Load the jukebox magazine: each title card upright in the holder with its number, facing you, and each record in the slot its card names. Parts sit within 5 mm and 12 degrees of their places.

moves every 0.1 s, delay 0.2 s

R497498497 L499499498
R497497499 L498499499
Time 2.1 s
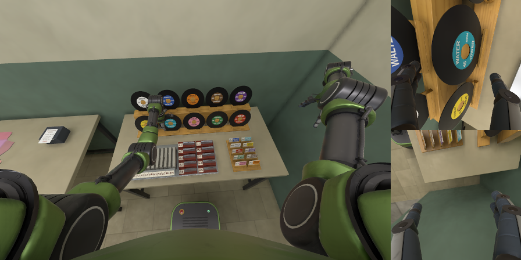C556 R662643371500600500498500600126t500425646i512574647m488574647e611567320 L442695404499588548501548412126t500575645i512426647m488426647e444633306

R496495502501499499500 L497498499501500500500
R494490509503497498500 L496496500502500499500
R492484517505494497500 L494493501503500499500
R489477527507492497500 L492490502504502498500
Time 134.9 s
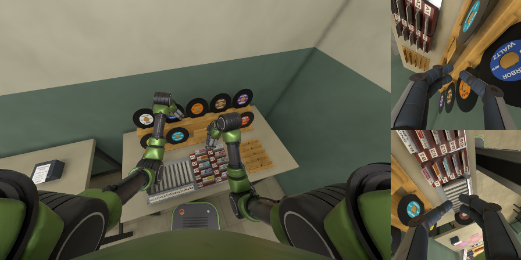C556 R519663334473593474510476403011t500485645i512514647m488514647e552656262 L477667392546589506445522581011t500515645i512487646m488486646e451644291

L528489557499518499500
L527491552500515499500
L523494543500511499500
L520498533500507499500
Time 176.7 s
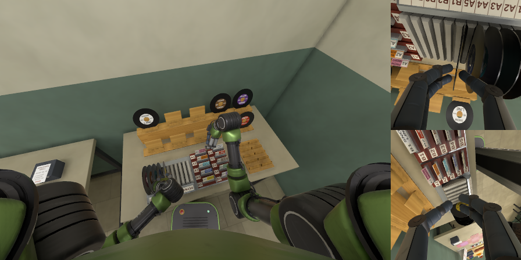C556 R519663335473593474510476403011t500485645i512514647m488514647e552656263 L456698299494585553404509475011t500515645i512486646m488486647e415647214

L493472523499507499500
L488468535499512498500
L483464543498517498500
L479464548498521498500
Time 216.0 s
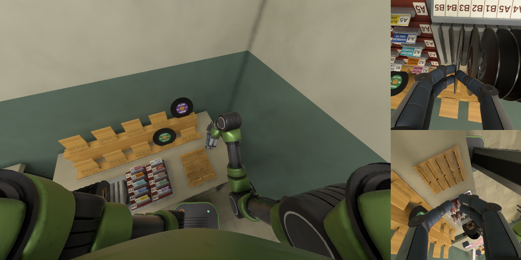C556 R519663335473593474510476403011t500485645i512514647m488514647e552656263 L371700268492586550404508472000t500507645i512493646m488494647e478652243

Lt500491496i500507497m500509496
L501500499t500499500i500501500m500501500
L502500499t500502500i500499500m500499500
L502500500t500503500i500497500m500497500
L502500500t500503499i500496499m500496499
L502499500t500505500i500494500m500493499
L502495498t500505500i500496500
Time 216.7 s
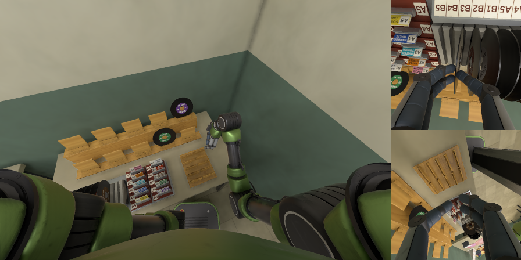C556 R519663335473593474510476403011t500485645i512514647m488514647e552656263 L371700268492586550404507472001t500510645i512491646m488492647e478652243

L502490497m500496500
L503483498500501500500t500501500m500499500
L504477503500502500500
L508473516499506499500
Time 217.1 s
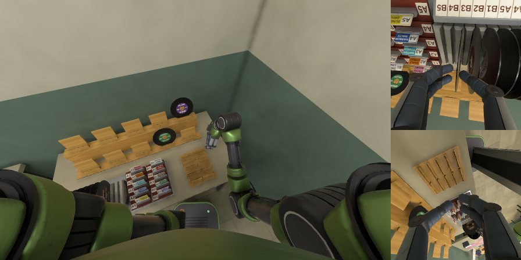C556 R519663335473593474510476403011t500485645i512514647m488514647e552656263 L372698268492586550404507472012t500515645i512487646m488486647e479651243

L512473530499510499500
L516476543498516498500
L519481551498520498500
L522486555498522498500
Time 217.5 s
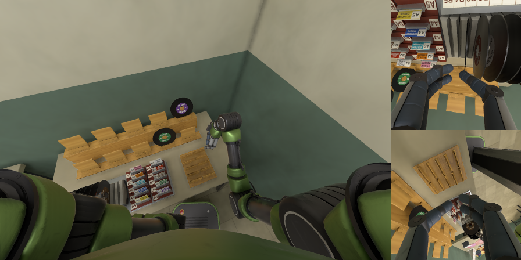C556 R519663335473593474510476403011t500485645i512514647m488514647e552656263 L374689274497587550402508480011t500515645i512487646m488486647e478651240

L524489557498523498500i500500501
L526493558498523498500
L527495560498524497500
L528497561498524497500
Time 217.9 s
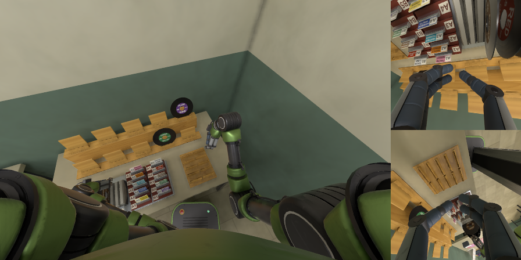C556 R519663335473593474510476403011t500485645i512514647m488514647e552656263 L382685293510588546401509504011t500515645i512486647m488486647e472653233

L529499562498524497500
L531501562498523498500
L532502562498523498500
L532503561498523497500
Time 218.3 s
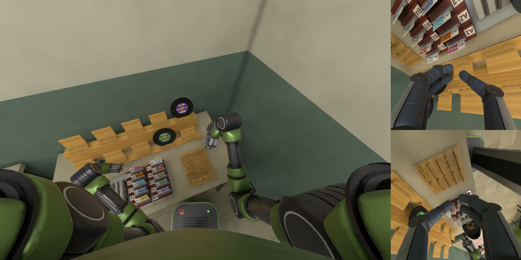C556 R519663335473593474510476403011t500485645i512514647m488514647e552656263 L393684316526589536407513534011t500515645i512486647m488486647e456656234

L532504561498523497500
L532505561498523497500
L533506561498523498500
L533507560498523497500
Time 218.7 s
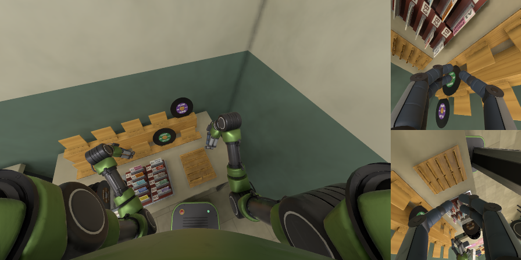C556 R519663335473593474510476403011t500485645i512514647m488514647e552656262 L403686334536590526418517554011t500515645i512486647m488486647e447657241

L533507559498523497500
L532508557498523497500
L532508556498523498500
L532509554498522498500
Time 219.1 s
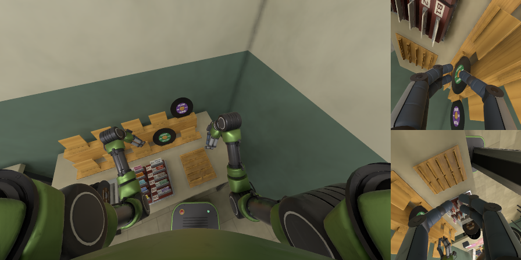C556 R519663334473593474510476403011t500485645i512514647m488514647e552656262 L416689357545589511439522576011t500515645i512486647m488486647e437655261

L531510552498521498500
L528512545499516498500
L524513535500512499500
L518514521
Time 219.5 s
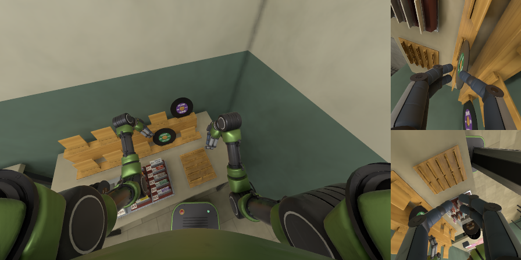C556 R519663334473593474510476403011t500485645i512514647m488514647e552656262 L425692372548588497458525587011t500515645i512486647m488486647e434651275

L512515509500503500500
L508514501
L505512497
L503508497501500500500
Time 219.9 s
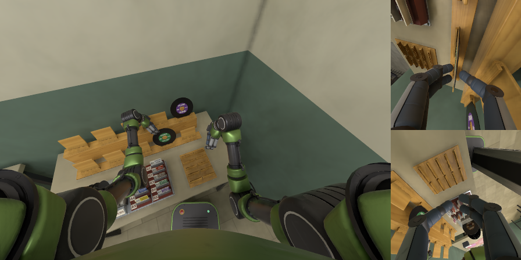C556 R519663334473593474510476403011t500485645i512514647m488514647e552656261 L431698380548587493465526590011t500515645i512486647m488486647e434647284

hold
hold
hold
hold
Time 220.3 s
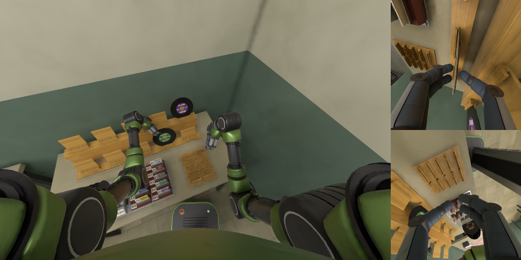C556 R519663334473593474510476403011t500485645i512514647m488514647e552656262 L432700379548587493465526590011t500515645i512486647m488486647e434648283

Lt500496501i500506500m500505500
L501499499
Lt500495500i500506499m500505500
Lt500494500i500506500m500505500
L501496500t500494500i500504500m500505500
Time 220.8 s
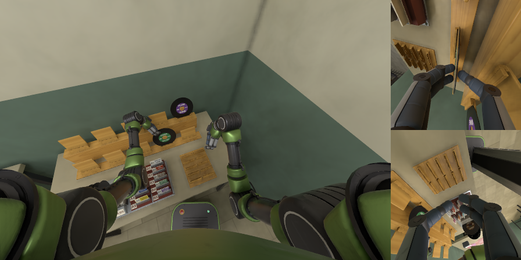C556 R519663334473593474510476403011t500485645i512514647m488514647e552656262 L432700379548587493465526590003t500511646i512492647m488490647e434648283

L500491501t500497499i500503499m500502499
L500483502t500491494i500508495m500507496
L499474502t500484490i500514492m500512493
L498466497500497500500t500482489i500515492m500513493
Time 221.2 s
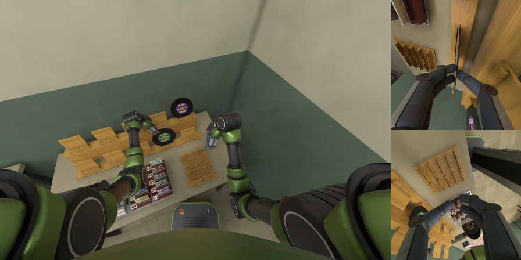C556 R519663334473593474510476403011t500485645i512514647m488514647e552656262 L432698380548587493465526590000t500508646i512493647m488493646e434647284

L497462486500494500500t500483491
L493463471501489500500
L488466459501484501500
L482472450502479501500
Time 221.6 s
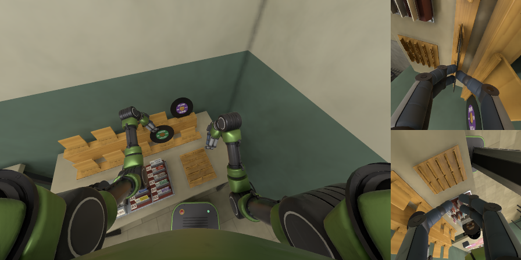C556 R519663334473593474510476403011t500485645i512514647m488514647e552656261 L431688378548588496462526589000t500507644i512494646m488493646e434648283

L478477447502477501500
L474482445502476501500
L471485444502476501500
L468489443502476501500
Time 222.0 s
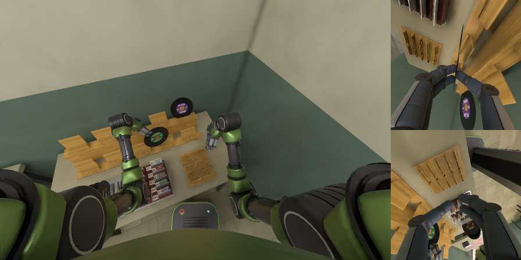C556 R519663334473593474510476403011t500485645i512514647m488514647e552656262 L424678360546588511438522576000t500507644i512494646m488493646e437655265

L466491442502477501500
L465493441502477501500
L465495440502476501500
L465497439502476501500
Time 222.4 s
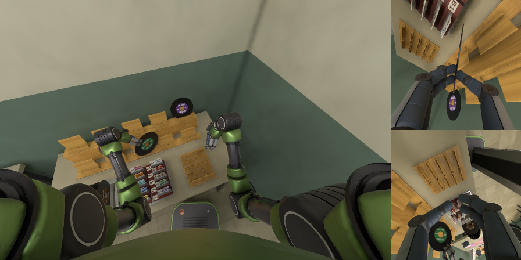C556 R519663334473593474510476403011t500485645i512514647m488514647e552656262 L412674342540588526420519556000t500507644i512494646m488493646e442657248

L465498439502476502500
L465500439502476502500
L466501439502476503500
L468503439502476503500
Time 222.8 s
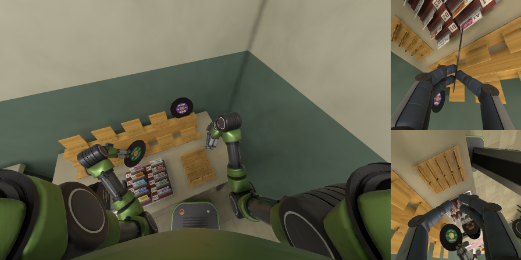C556 R519663335473593474510476403011t500485645i512514647m488514647e552656262 L400673322529588539407517532000t500507644i512494646m488493646e452657236

L470504440502476503500
L472505440502476503500
L474507441501476503500
L476509440501477503500
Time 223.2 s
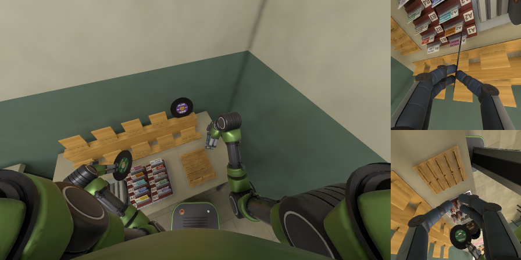C556 R519663335473593474510476403011t500485645i512514647m488514647e552656263 L389674302515587547401514505000t500507644i512494646m488493646e465655230

L479512439501478503500
L483514441501480503500
L488516447501484503500
L492517459500489502500
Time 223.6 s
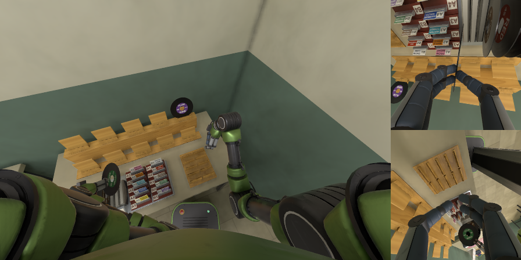C556 R519663335473593474510476403011t500485645i512514647m488514647e552656263 L382677285501586551402511483000t500507644i512494646m488493646e475652232

L496516473
L498512486
L499507494
hold
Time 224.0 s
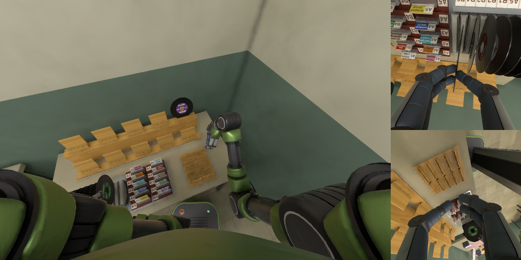C556 R519663335473593474510476403011t500485645i512514647m488514647e552656263 L379683272493586550405509471000t500507644i512494646m488493646e483649239

hold
hold
L496501499500497500500
L491503499500495500500
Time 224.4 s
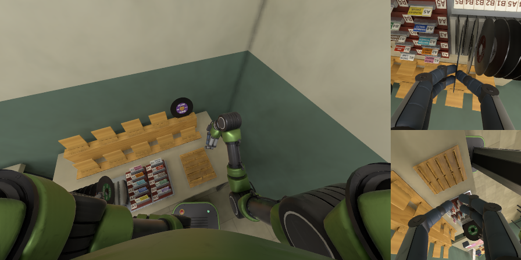C556 R519663335473593474510476403011t500485645i512514647m488514647e552656263 L379684271493586550405509471000t500507644i512494646m488493646e484649239

L491507499
L495511499
L499517499
L501522499
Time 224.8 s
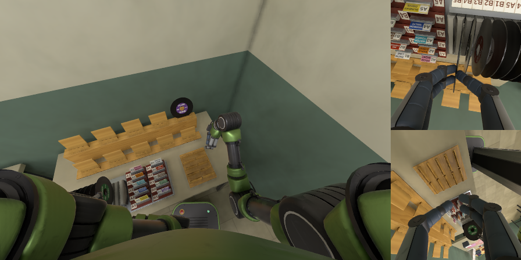C556 R519663335473593474510476403011t500485645i512514647m488514647e552656263 L376686272491586550406509467000t500507644i512494646m488493646e482650238

L502525499
L502527499
L502524499
L502519499
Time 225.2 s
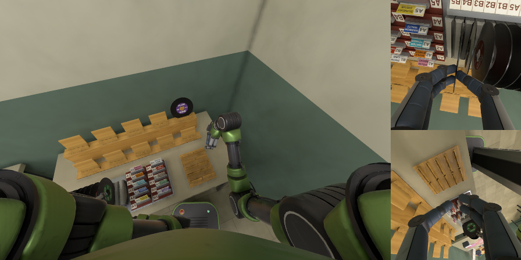C556 R519663335473593474510476403011t500485645i512514647m488514647e552656263 L376693272491586550406509466000t500507644i512494646m488493646e483650238

L502511499
L501505499
hold
hold
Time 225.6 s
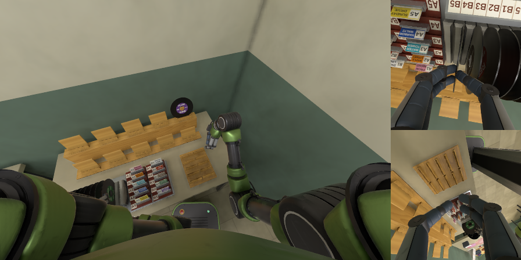C556 R519663335473593474510476403011t500485645i512514647m488514647e552656263 L377699272491586550406509467000t500507644i512494646m488493646e484649238

L501500499t500488494i500511495m500510496
L501500500t500496499i500504499m500503499
L502500500t500501500i500499500m500499500
Lt500502500i500498500m500498500
L502499499t500503499i500497499m500497499
L502498499t500503500i500496500m500496500
